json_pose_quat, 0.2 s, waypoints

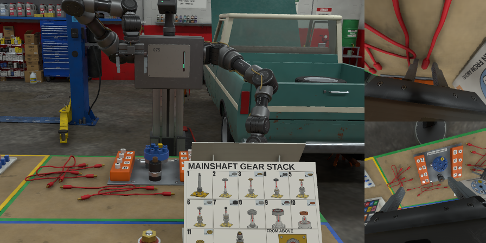R 347 -171 468, 0 0 -100, 0 100 0, 110. L 530 272 17, -19 -49 -85, 93 -37 0, 34. Base. Camera 2073 -22 697, -96 5 -26, 4 100 2
{"right": {"position": [0.347, -0.171, 0.468], "rotation": [0.001, 0.000, 1.000, 0.001], "gripper": 0.110}, "left": {"position": [0.530, 0.272, 0.017], "rotation": [0.153, 0.796, 0.541, -0.224], "gripper": 0.034}, "base": [0.000, 0.000, 0.000]}

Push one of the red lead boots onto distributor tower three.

{"left": {"position": [0.531, 0.272, 0.017], "gripper": 0.000}}
